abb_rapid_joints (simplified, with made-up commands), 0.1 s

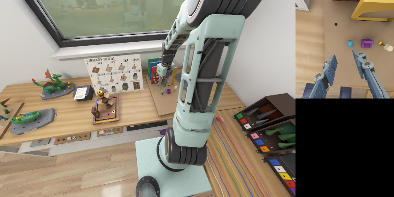R joints 14 25 6 112 -4 44 -28, 471 -73 932, 0 0 -100, 37 -93 0, 41. Torso joints 355. Base. Head -10 55. Camera -9 123 1480, 56 -10 -82, -17 -99 0
MoveAbsJ [14.1,24.9,5.7,111.7,-3.6,43.8,-28.2], v10, fine, tool0;
g_MoveTo 41.1;
Set_torso [354.6];
Set_base [0.0,0.0,0.0];
Set_head [-9.8,55.1];

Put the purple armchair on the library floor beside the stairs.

MoveAbsJ [16.5,29.2,2.6,108.7,-2.0,42.4,-24.3], v300, fine, tool0;
Set_base [-0.1,0.0,0.0];
